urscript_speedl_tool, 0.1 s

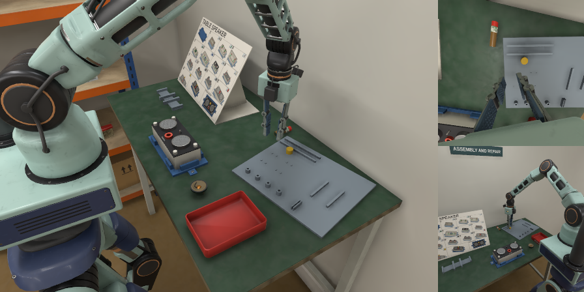R 148 544 762, 0 100 0, 82 0 -58, 31. Base. Camera 635, -2 62 79, 100 3 0

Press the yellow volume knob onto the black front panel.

speedl(in_tool([0.081, 0.125, 0.060, -0.01, -0.01, 0.50]), a=5)
rq_move(197)
set_base([0.000, 0.000, 0.00])
